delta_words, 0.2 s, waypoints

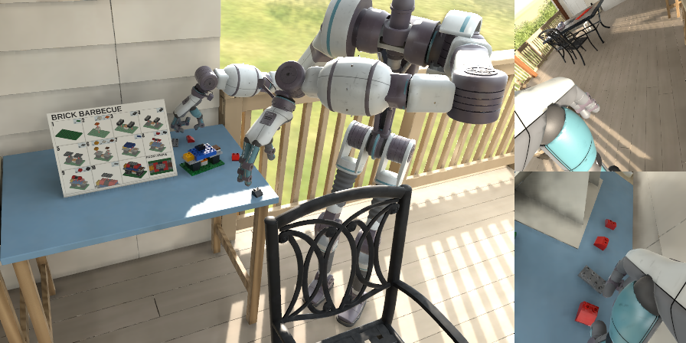R -237 976 1755, 16 98 8, -96 18 -20, 25, tips 24 26 133, 25 90 135, 9 54 93. L 47 677 1042, 0 100 0, 54 0 84, 119, tips 21 13 152, 30 -130 154, 6 -130 154. Base. Camera 1803, 4 56 83, 100 -7 0

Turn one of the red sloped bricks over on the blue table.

R right 1 up 1 near 2 tipaway 3 cw 14 tipleft 6 open 1t500500500i500500499m500500500 L right 0 B500500500
